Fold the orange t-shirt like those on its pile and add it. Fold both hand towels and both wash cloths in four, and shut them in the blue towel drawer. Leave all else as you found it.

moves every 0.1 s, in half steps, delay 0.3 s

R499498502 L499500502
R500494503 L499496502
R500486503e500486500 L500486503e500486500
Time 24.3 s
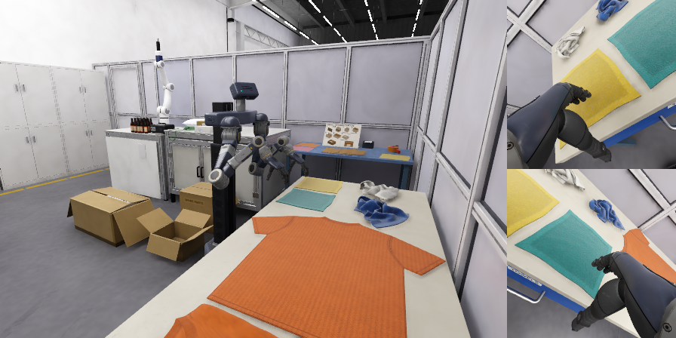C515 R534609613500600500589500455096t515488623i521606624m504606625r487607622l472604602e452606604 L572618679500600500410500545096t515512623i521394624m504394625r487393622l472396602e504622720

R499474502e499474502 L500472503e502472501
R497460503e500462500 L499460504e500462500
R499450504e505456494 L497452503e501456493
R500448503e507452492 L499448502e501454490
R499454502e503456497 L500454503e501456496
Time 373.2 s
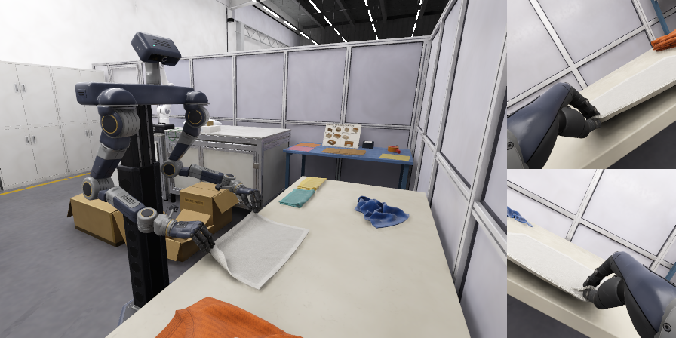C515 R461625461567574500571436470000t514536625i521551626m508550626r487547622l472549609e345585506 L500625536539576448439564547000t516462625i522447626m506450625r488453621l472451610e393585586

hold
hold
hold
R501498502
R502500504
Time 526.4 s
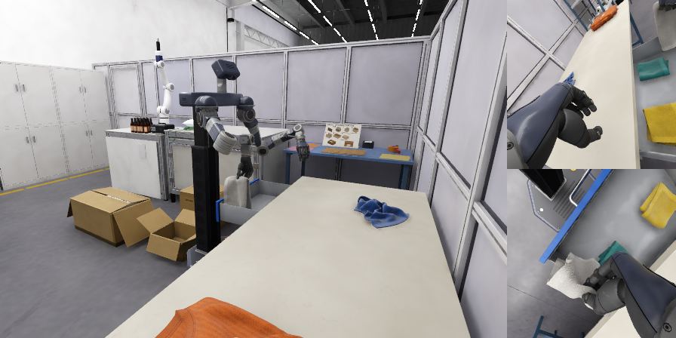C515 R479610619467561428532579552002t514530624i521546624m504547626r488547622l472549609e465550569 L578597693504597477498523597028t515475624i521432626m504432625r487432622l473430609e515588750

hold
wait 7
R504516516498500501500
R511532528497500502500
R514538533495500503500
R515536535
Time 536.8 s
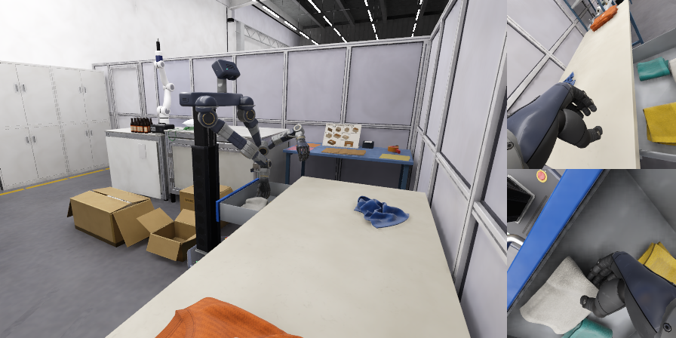C515 R508659676466552422532585542033t515523624i521571625m504570625r488568622l472571609e491572643 L578597693504597477498523597028t515475624i521432626m504432625r487432622l473430609e515589749

R498498501503500498500
hold
hold
hold
hold
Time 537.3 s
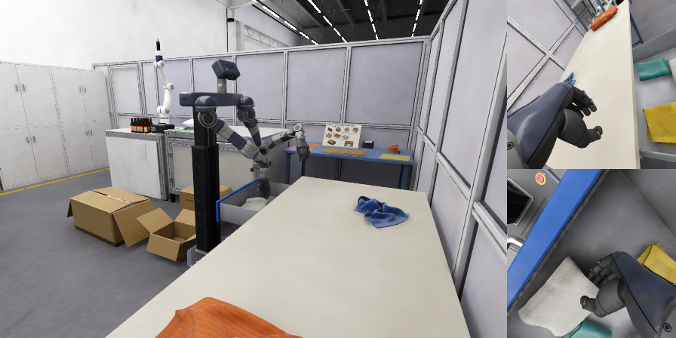C515 R508659677466554423532584544030t515524624i521570625m504569625r488570622l473571609e492572642 L578597693504597477498523597028t515475624i521432626m504432625r487432622l473430609e515589749

hold
R511496524507498496500
R523490545514498492500
R522484543517498490500
R516480528519498489500e513490474
R512466514524496486500e517488445
R508450507526496485500
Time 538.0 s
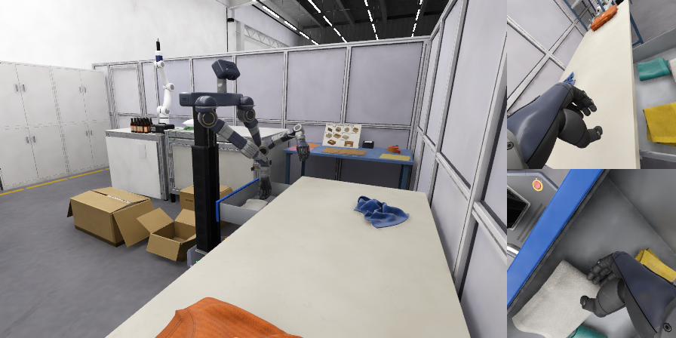C515 R512658683469560426535579550030t515524624i521570625m504569625r488570622l473571609e492571644 L578597693504597477498523597028t515475624i521432626m504432625r487432622l473430609e515589749

R505440502529498486500
R503438498527498487500
R504440491524498489500
R502448487520498491500
R501452481519498494500e490492437
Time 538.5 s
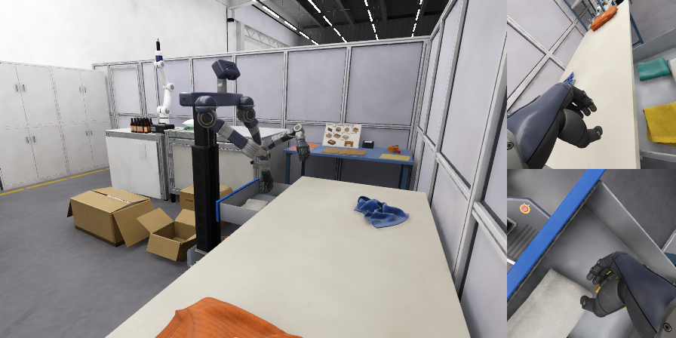C515 R515647687480579443542560568030t515524624i521570625m504569625r488570622l473571609e495568624 L578597693504597477498523597028t515475624i521432626m504432625r487432622l473430609e515589749

R498454476519498494500
R496456468519498494500
R493458463518498495500
R492460456518498495500
R491462450518498495500
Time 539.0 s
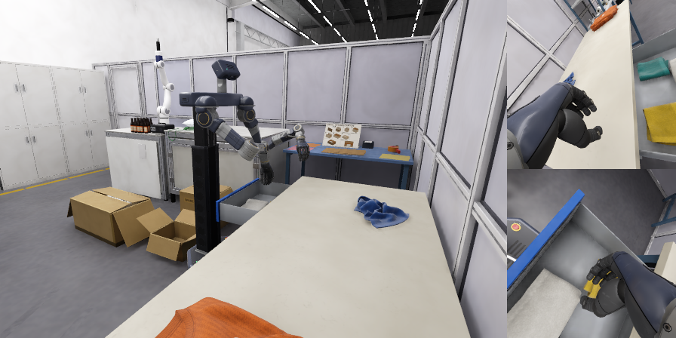C515 R516633683488591459545541579030t515524624i521570625m504569625r488570622l473571609e490567606 L578597693504597477498523597028t515475624i521432626m504432625r487432622l473430609e515589750

R488462445519500494500e444494424
R488466445518500495500
R492480465510498497500
R496494489
hold
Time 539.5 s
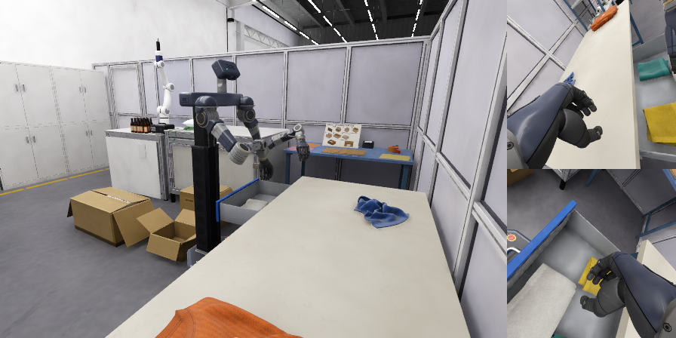C515 R515623671494597476546524586030t515524624i521570625m504569625r488570622l473571609e476567586 L578597693504597477498523597028t515475624i521432626m504432625r487432622l473430609e515589750

hold
R489500463507502496500t500495500i500504500m500505500r500505500l500505500
R478498423514502492500t500487500i500513500m500513500r500512500l500510500
R472498408518500492500t500479500i500520500m500521500r500517500l500518500
R473498410518498492500r500515500e385476438
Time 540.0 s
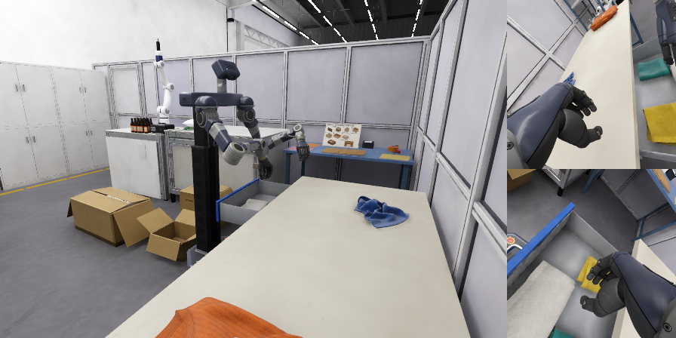C515 R514621667495598479545520587030t515524624i521570625m504569625r488570622l473572609e471567582 L579597693504597477498523597028t515475624i521432626m504432625r487432622l473430609e515589750

R472500413517500493500r500511500e388468450
R471500415517500493500l500503499
R469500416517500493500
R467500416517500493500
R463500417517500493500
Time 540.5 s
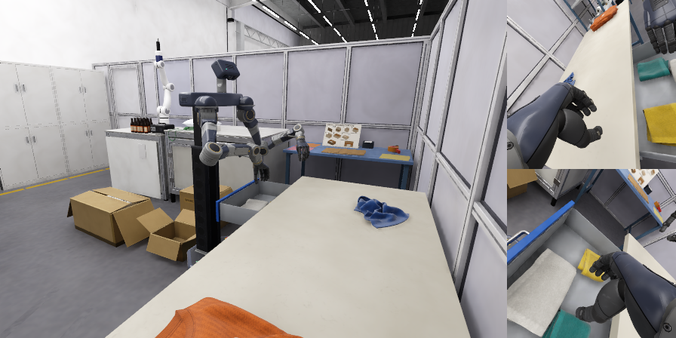C515 R507621644503600496546502589072t515503624i521590625m504591625r488590622l473591609e438561566 L578597692504597477498523597028t515475624i521432626m504432625r487432622l473430609e515588749

R460500419517500493500
R458504420516500491500
R457506423517498490500
R457508423517498490500
R457510423516498491500e458510528
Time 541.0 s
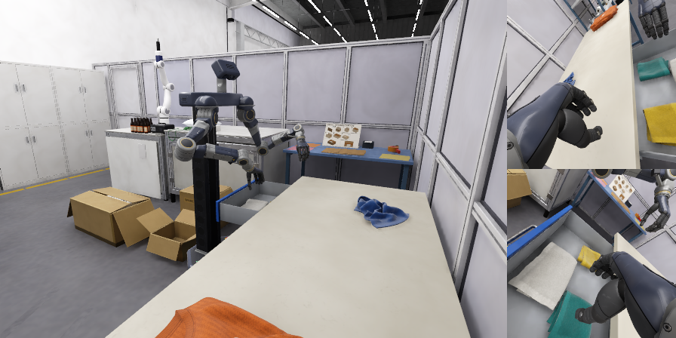C515 R498621621511599512546484587073t515503624i521590625m504591625r488592622l473592608e409559570 L578597692504597477498523597028t515475624i521432626m504432625r487432622l473430609e515588749

R457512423517498493500e476508518
R459514422517498493500e487510514
R459516422516498491500e499512510
R460516428514498492500e506510503
R474510457509500495500e508506498
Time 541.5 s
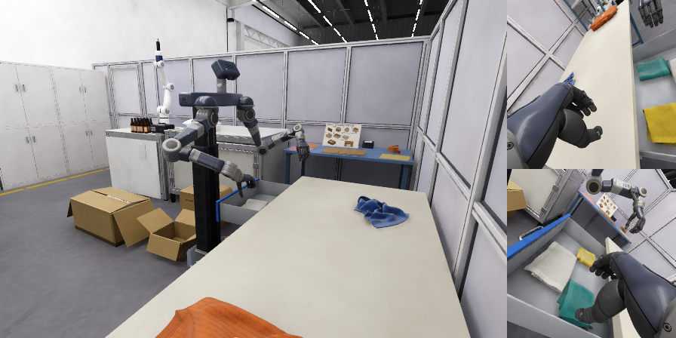C515 R487624601519594529543465583073t515503624i521590625m504591625r488592622l473592608e398562578 L578597693504597477498523597028t515475624i521432626m504432625r487432622l473430609e515589750

R490504487
hold
hold
hold
hold
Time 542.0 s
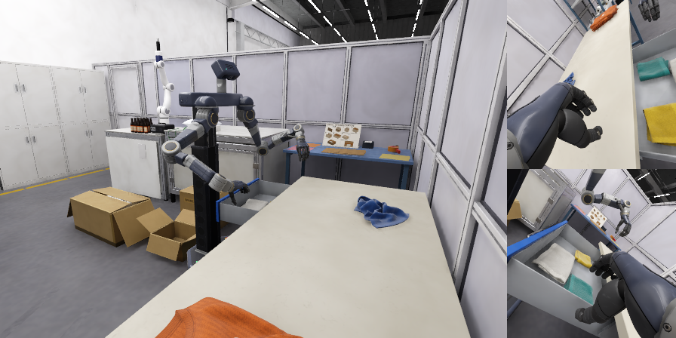C515 R480626588524590537541456580073t515503624i521590625m504591625r488592622l473592608e398564578 L578597692504597477498523597028t515475624i521432626m504432625r487432622l473430609e515589750

R510498534493500504500
R518498565486500508500
R520498578484500509500e492494502
R519500576486500508500e499490494
R519500576486500508500e506490490
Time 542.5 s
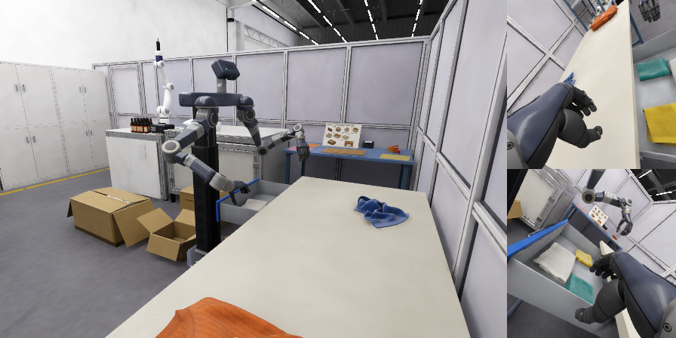C515 R482627593522592534542460582073t515503624i521590625m504591625r488592622l473592608e397563579 L578597692504597477498523597028t515475624i521432626m504432625r487432622l473430609e515589750

R518500574483502507500e513492486
R517502571483502507500e522492481
R517504571486500508500e534492474
R517506571488500507500
R516510574489500504500
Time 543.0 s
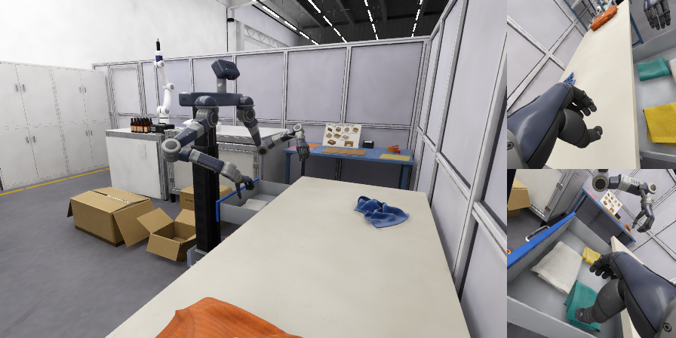C515 R487627611515597521545475586073t515503624i521590625m504591625r488592622l473592608e398561577 L578597693504597477498523597028t515475624i521432626m504432625r487432622l473430609e515589750

R515520576489500504500
R515528576491500505500
R515536572491500505500
R512542567489500504500
R511546556489500504500
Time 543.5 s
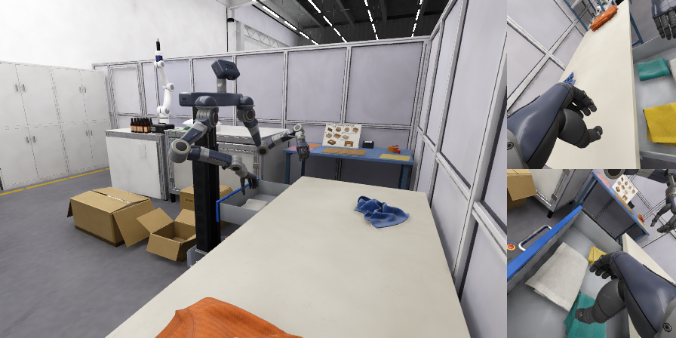C515 R492631633508599508546490588073t515503624i521590625m504591625r488592622l473592608e414564571 L578597693504597477498523597028t515475624i521432626m504432625r487432622l473430609e515589750

R506550544491500505500
R504554532495498503500
R501560522
R501568513499500498500
R498570508
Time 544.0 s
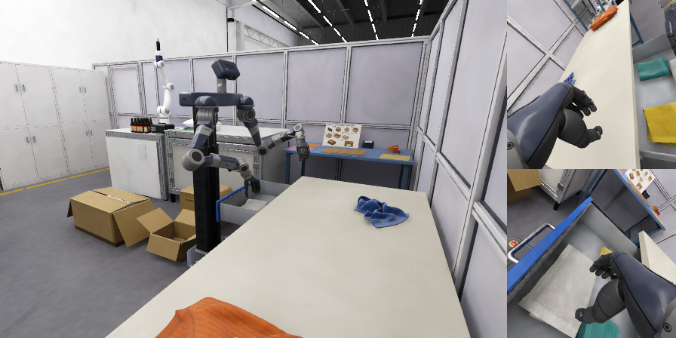C515 R495644648503600499546500589073t515503624i521590625m504591625r488592622l473592608e426576577 L578597693504597477498523597028t515475624i521432626m504432625r487432622l473430609e515589750

R497550504
R498528501
R500516500
R498514501
R498514501
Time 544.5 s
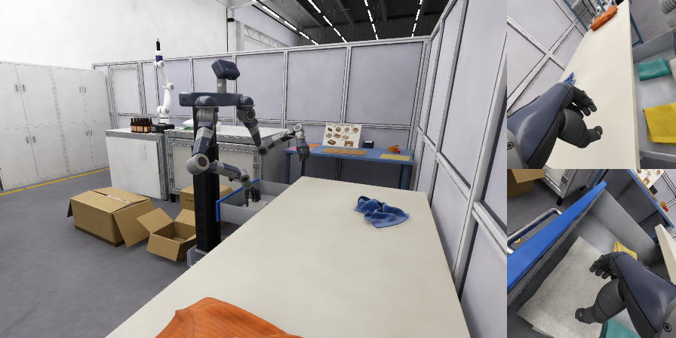C515 R495660650503600498545500589073t515503624i521590625m504591625r488592622l473592608e429580582 L578597693504597477498523597028t515475624i521432626m504432625r487432622l473430609e515589750

R498514501
hold
hold
R499500498
hold
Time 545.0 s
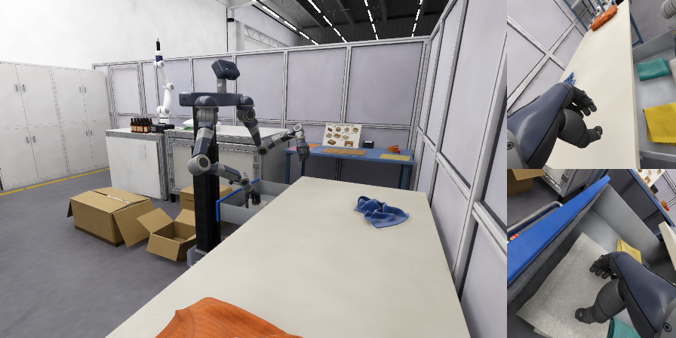C515 R495664651503600498545500589073t515503624i521590625m504591625r488592622l473592608e430581583 L578597693504597477498523597028t515475624i521432626m504432625r487432622l473430609e515589750

hold
R488498491
R478498480
R475500475
R476500474e483484486
R481500474
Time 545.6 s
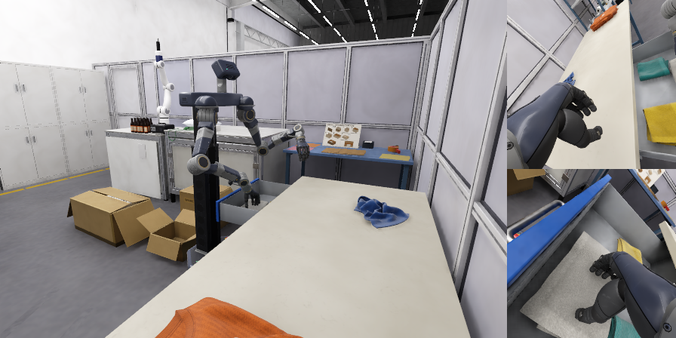C515 R493664648503600498545500589073t515503624i521590625m504591625r488592622l473592608e428579581 L578597693504597477498523597028t515475624i521432626m504432625r487432622l473430609e515589750

R483500473
R483500473
R482498471
R482498471
R483500473
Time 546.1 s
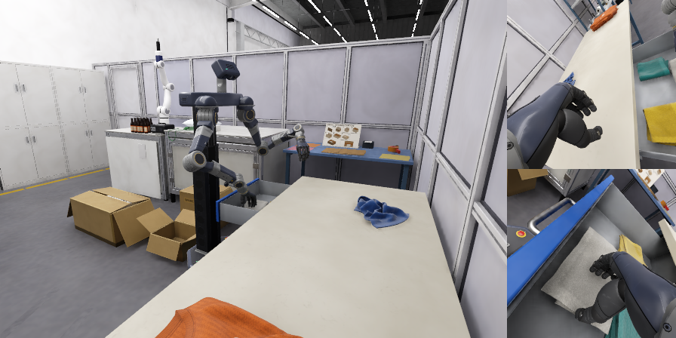C515 R488664641503600498546500589073t515503624i521590625m504591625r488592622l473592608e425574576 L578597693504597477498523597028t515475624i521432626m504432625r487432622l473430609e515588750

R484500472
R482500471
R482500471
R485500474
R491500484
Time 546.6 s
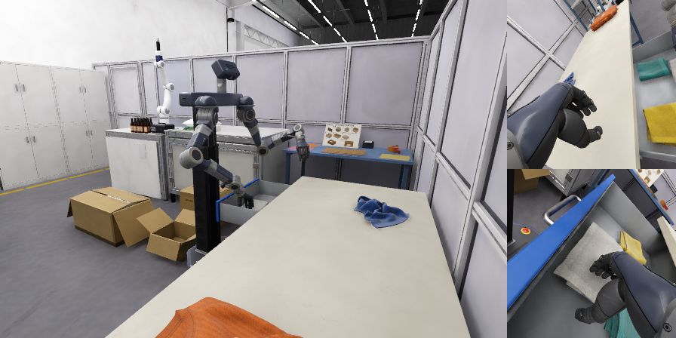C515 R484664633503600498545500589073t515503624i521590625m504591625r488592622l473592608e421569572 L578597693504597477498523597028t515475624i521432626m504432625r487432622l473430609e515588750

R495500496
hold
hold
R506476510
R513454520
R519462530
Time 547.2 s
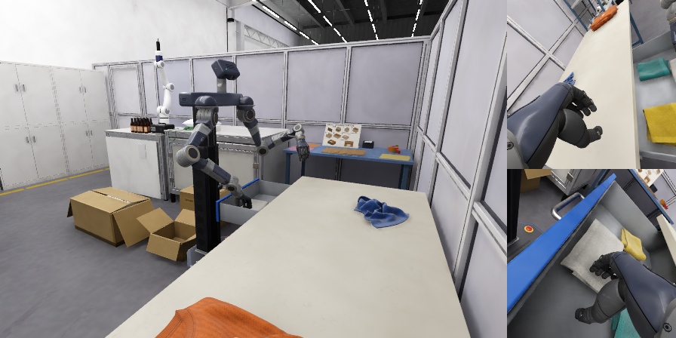C515 R482664629503600498545500589073t515503624i521590625m504591625r488592622l473592608e419567572 L578597693504597477498523597028t515475624i521432626m504432625r487432622l473430609e515588750

R525482541
R528492551
R531494556
R530496554
R527500549
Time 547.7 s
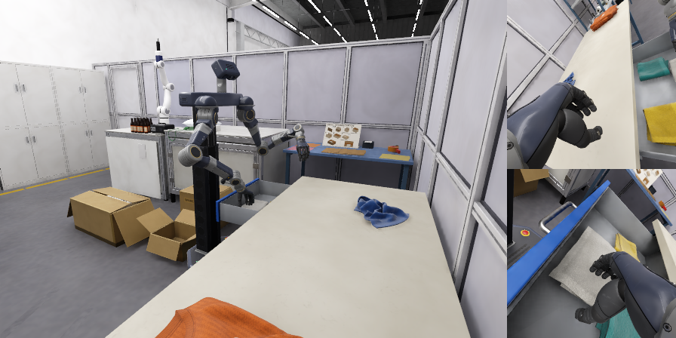C515 R487657637503600498545500589073t515503624i521590625m504591625r488592622l473592608e424569572 L578597693504597477498523597028t515475624i521432626m504432625r487432622l473430609e515588750

R520516539
R513532527
R505530513
R500518504
R500510500
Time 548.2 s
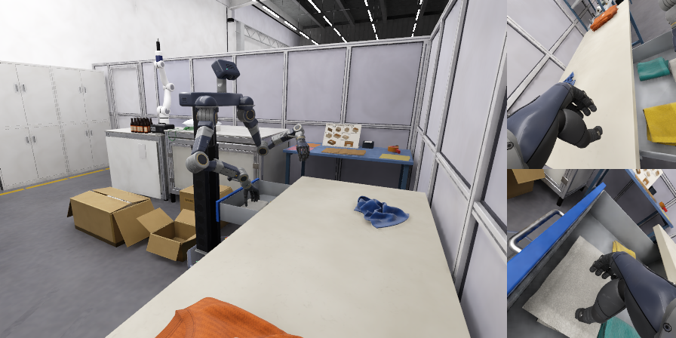C515 R494659650503600498545500589073t515503624i521590625m504591625r488592622l473592608e430579580 L578597693504597477498523597028t515475624i521432626m504432625r487432622l473430609e515588750

R497510499
R497510499
R498510501
R498510501
R498510501
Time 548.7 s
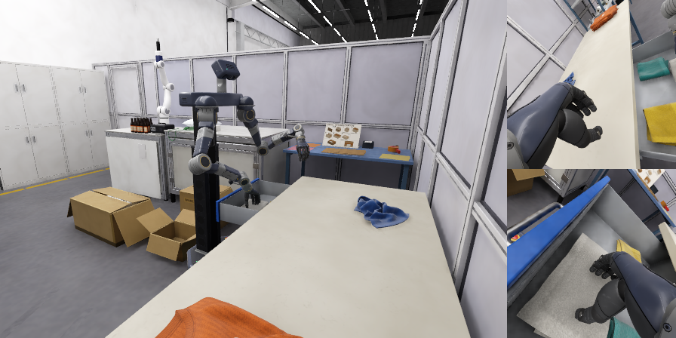C515 R495664651503600498545500589073t515503624i521590625m504591625r488592622l473592608e431580581 L578597693504597477498523597028t515475624i521432626m504432625r487432622l473430609e515588750

hold
hold
R497502499
Ri501501500
R496502497i501501501
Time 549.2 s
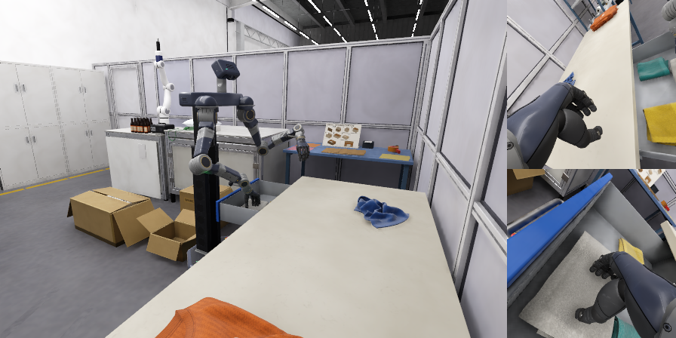C515 R495666651503600499545500589073t515503624i521590625m504591625r488592622l473592608e432580582 L578597693504597477498523597028t515475624i521432626m504432625r487432622l473430609e515588749

R490502490t500501500
R481502478
R478502473
R477502471t501499500m500499501
R479502470e487484484
R481504470
R483504469t500498500
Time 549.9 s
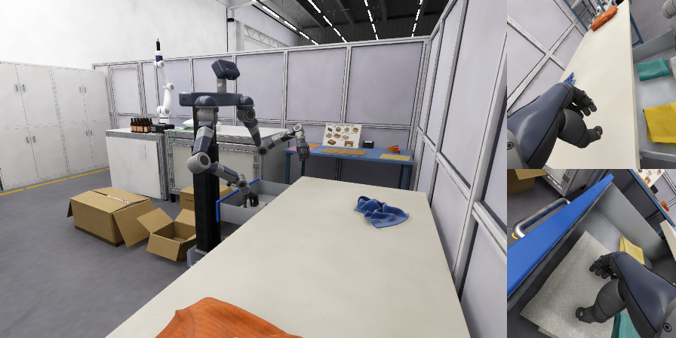C515 R491666646504600499545500589072t515504624i521591626m504592625r488592622l473592608e430576578 L578597693504597477498523597028t515475624i521432626m504432625r487432622l473430609e515588750

R481502470
R481502470i500499500
R483502469t500498500
R483504469t500497500i500499499m500499499
R483504469
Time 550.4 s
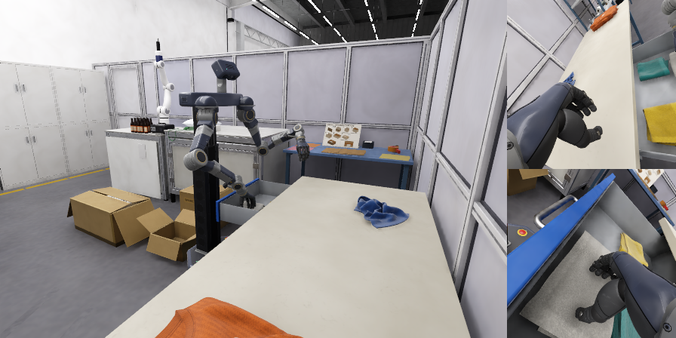C515 R487666639504600499545500589073t515504624i521591626m504591626r488592622l473592608e427571573 L578597693504597477498523597028t515475624i521432626m504432625r487432622l473430609e515589750

R483502469m500499499
R483502470
R488502482
hold
hold
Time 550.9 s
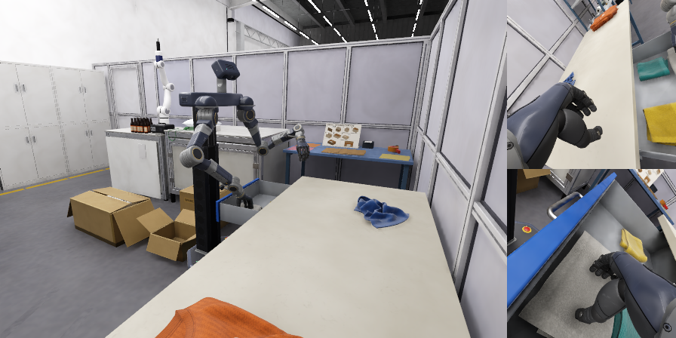C515 R483666631504600499545500589073t515502624i521590625m504590625r488592622l473592608e423567571 L578597693504597477498523597028t515475624i521432626m504432625r487432622l473430609e515589750

Rt501499500i500500501m500500501
R497498499
R499472498
R499442498
R501428497502502499500t500501500
R504428495503506498500
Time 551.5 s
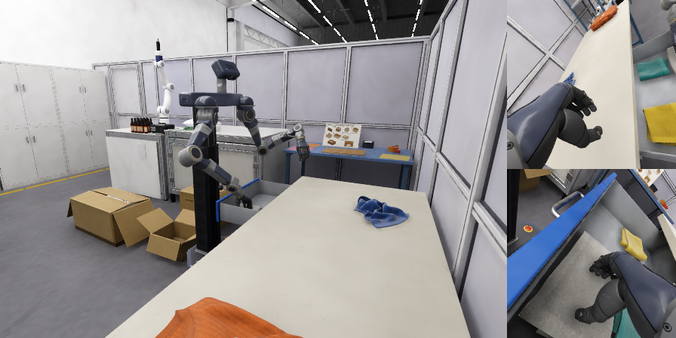C515 R483663630503600498545500589074t515502624i521590626m504590626r488592622l473592608e422566570 L578597693504597477498523597028t515475624i521432626m504432625r487432622l473430609e515589750

R510428492505508497500
R513428490507508496500
R517430489507508496500
R520432487507508496500
R521434484505512497500e486466492
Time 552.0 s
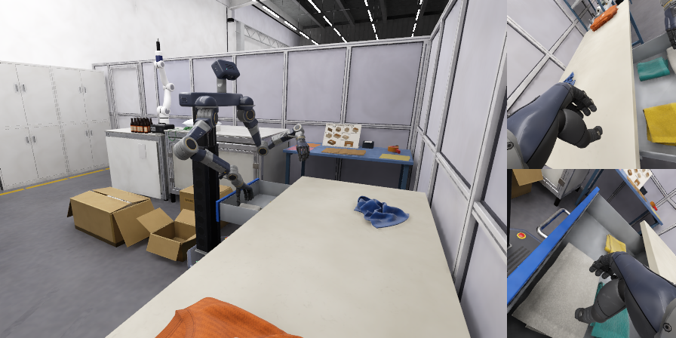C515 R485644628506600502550496587073t516503624i521590626m504590626r488592622l473592608e417554565 L578597693504597477498523597028t515475624i521432626m504432625r487432622l473430609e515589750

R523436483505516497500e483468494
R523438480506520494500e478472498
R526440476506524494500
R528442473506524494500
R531444469506524494500
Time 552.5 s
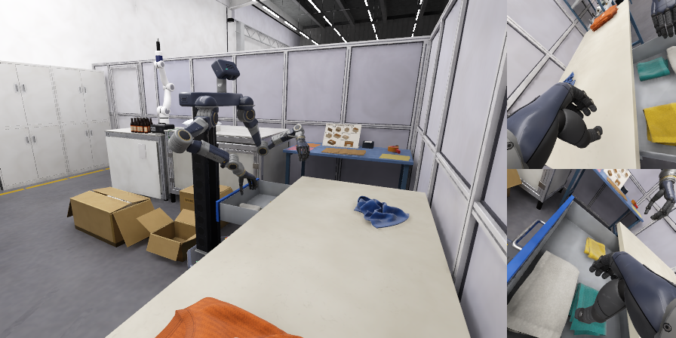C515 R491626624510599507561489579073t515503624i521590626m504590626r488592622l473592608e411546563 L578597693504597477498523597028t515475624i521432626m504432625r487432622l473430609e515589750

R532446466506526494500
R534446463505526493500
R537448463505524493500e495480498
R537454463506522494500e502478495
R523472476503514496500e498488497
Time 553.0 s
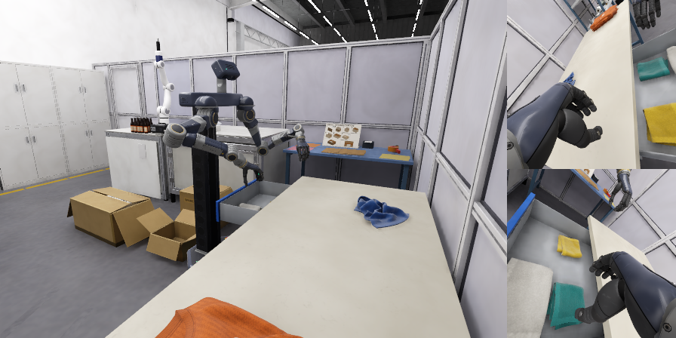C515 R500610615517598509577481561073t515503624i521590626m504590626r488592622l473592608e406540564 L578597692504597477498523597028t515475624i521432626m504432625r487432622l473430609e515589750

Re497498499
hold
R497500502500500500500
R501498502502502499500t500504500i500498500m500496500r500497500l500496501 L499498503500496500500t500505500i500495500m500495500r500495500l500495500
R516490500504508500500t500511500i500490500m500490500r500489500l500495501 L511496503497486499500t500512500i500488500m500488500r500489500l500488500
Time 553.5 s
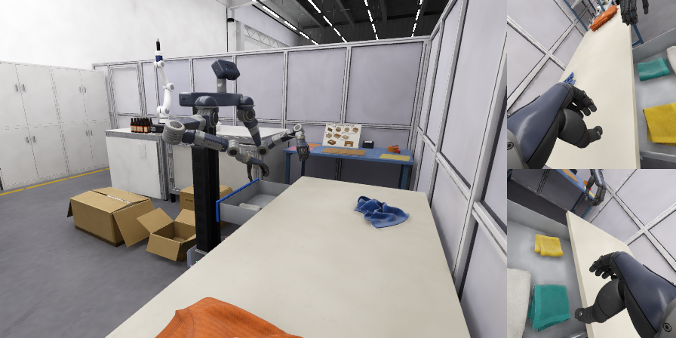C515 R506604609521597509582478552073t515503624i521590626m504590626r488592622l473592608e405537564 L578597692504597477498523597028t515475624i521432626m504432625r487432622l473430609e515589750

R530484500506514499500t500509500i500497500m500498499r500494500 L523494503496474500500r500489500
R538480502506516499500t499502500m500498500r500499500l499501499 L528494505496468500500l500493500
R539480501508518498500t499502500i500496500m500497500r500497500l499502499e536490487 L529492507495466498500
R538480499508518498500t500513499i500492500m500494500l499499499 L529492507496468497500
R536480498509518500500t500502500i500499500m500497500r500497500l499504498 L528492505496468497500
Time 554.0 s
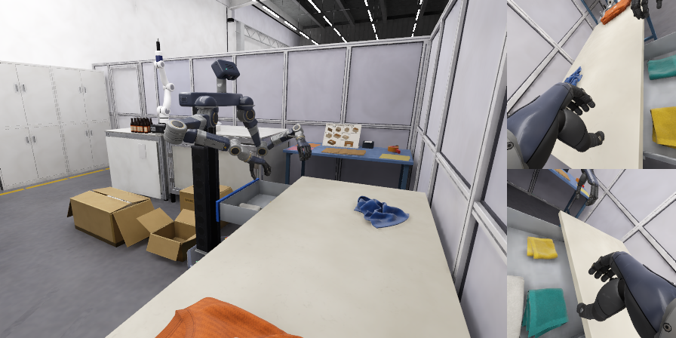C515 R511601609522597511586475544059t515511624i521586626m504585625r488585622l473584611e410536562 L583596693507597476482525595050t515486624i521420626m504420625r487420622l473418609e513590748

R537480500509518500500t500504500i500498500m500497500r500499500l499501498 L527492503495468498500
R537480500508518498500t500495500i500500499m499500500 L525494504495468498500r500499500
R537480500508518498500m500501500l499501499 L528492505496468497500
R538480499508518498500m500501500l500501499 L528492505496466497500
R537480500506518499500 L528494505495466498500
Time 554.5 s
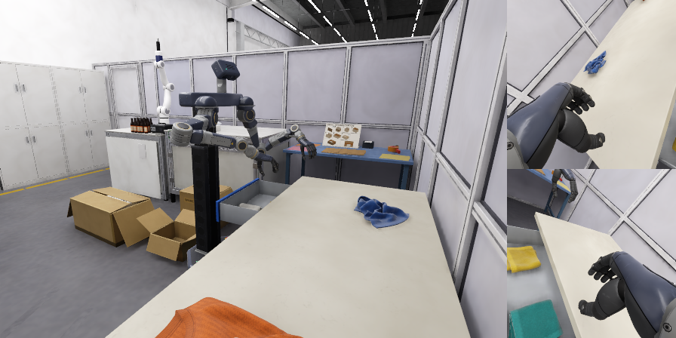C515 R522596609525596515592472527049t515516624i521580626m504579625r488581622l473582610e416541561 L591594694516596475454529584052t515487624i521420626m504420625r487420622l473417609e510592746

R537480500506518499500 L528492505495468498500
R537478500508518498500 L527492503495468498500
R535480501508518498500 L525494504496470497500e497500495
R522488502 L515494503498482497500
R505496502 L504496503499494498500
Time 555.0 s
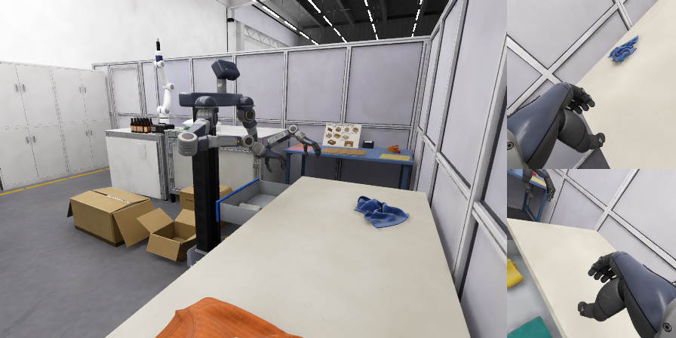C515 R533590609529594518595470508052t515513624i521580625m504581625r488581622l473583609e423553563 L600592695524594477431533564052t515487624i521420626m504420625r487419622l473417609e509594742

R497498499500500500500
hold
R498500501
hold
B500496500
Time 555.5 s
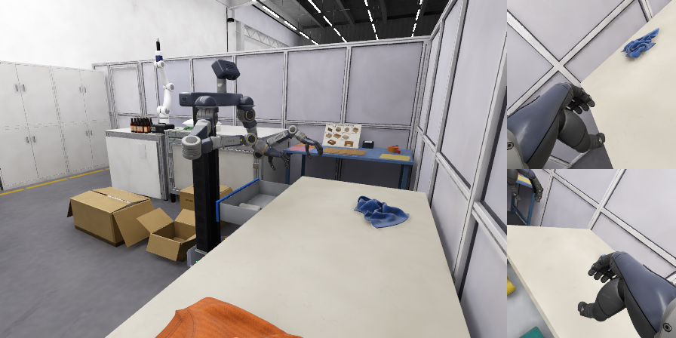C515 R536589609530594518595469503052t515513624i521580625m504581625r488581622l473583609e426555564 L602591696527594479426535558052t515487624i521420626m504420625r487419622l473417609e508594742

B500488500
B500479500
B501471500
B501463499
B501456499
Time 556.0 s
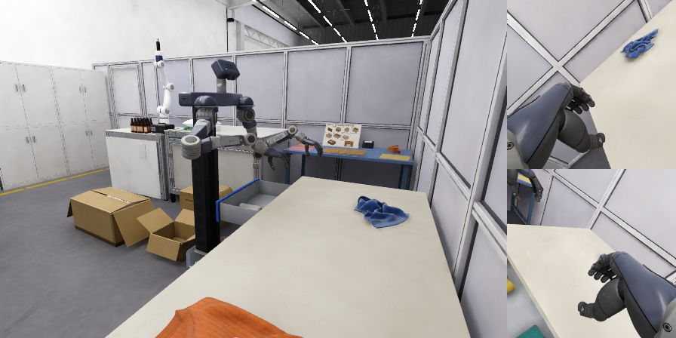C515 R535589606529594518595469504052t515513624i521580625m504581625r488581622l473583609e423555560 L600592693527594478426535558052t515487624i521420626m504420625r487419622l473417609e506594738

B501450500
B501445500
B501440500
B501437499
B501434499
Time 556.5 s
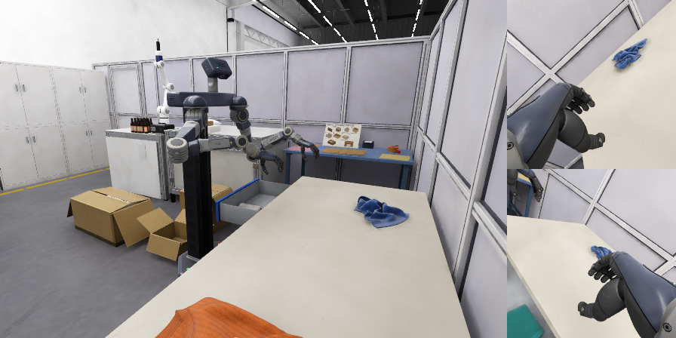C515 R523589583530594518595469503052t515513624i521580625m504581625r488581622l473583609e412555538 L588592670527594478426535558052t515487624i521420626m504420625r487419622l473417609e494594716

B501432499
B501431500
B501431500
B501433500
B501436499
